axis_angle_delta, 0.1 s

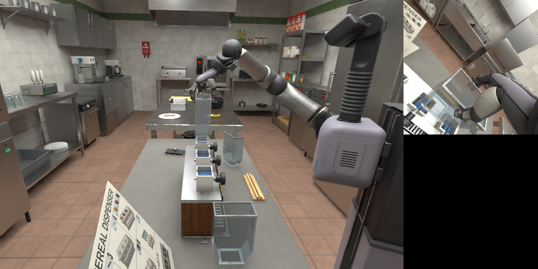R 540 58 410, 0 0 -100, 93 36 0, 52, tips 12 8 105, 20 72 105, 6 72 105, -8 36 47. Base. Camera 241 835 563, 34 -88 -33, -93 -37 2

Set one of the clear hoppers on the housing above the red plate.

position: -0.5 0.8 0.1; rotation: 0.08 0.11 0.99 0.5; gripper: 3.7; thumb: 0.2 3.6 -0.9; index: -0.1 -1.9 -0.2; middle: -0.1 -2.0 -0.5; ring: 0.0 -0.1 0.1
